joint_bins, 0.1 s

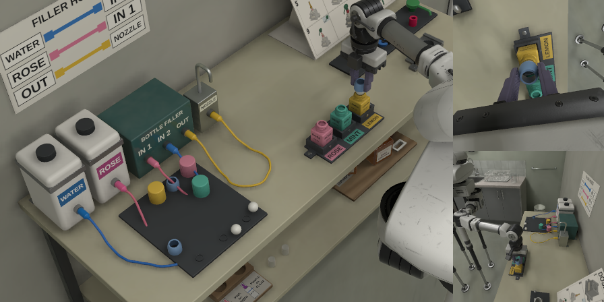R joints 92 99 -92 66 -80 92 -102, 571 -545 112, 0 1 -100, -97 24 0, 31. Torso joints 631. Base. Camera 32 884 1426, 40 -58 -72, -86 -51 -7

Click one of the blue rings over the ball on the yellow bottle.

128 126 127 129 127 126 128 59 128 128 128 128
